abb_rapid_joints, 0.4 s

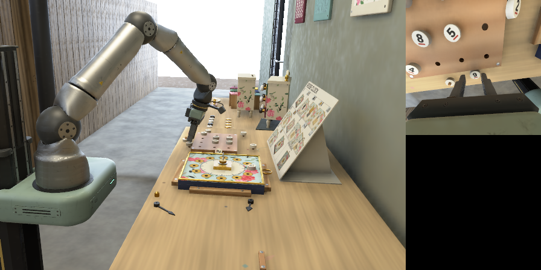R joints -49 40 3 89 12 61 48, 353 449 42, -25 1 -97, -7 -100 0, 36. Torso joints 475. Base. Camera 519 -937 453, -8 96 -28, 100 9 3
MoveAbsJ [-48.7,39.9,2.6,88.6,11.5,60.7,48.3], vmax, fine, tool0;
g_MoveTo 36.4;
Set_torso [475.0];
Set_base [0.0,0.0,0.0];

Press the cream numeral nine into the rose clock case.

MoveAbsJ [-56.9,35.9,-2.7,96.6,3.1,48.3,56.1], vmax, fine, tool0;
Set_base [0.0,-0.2,0.0];
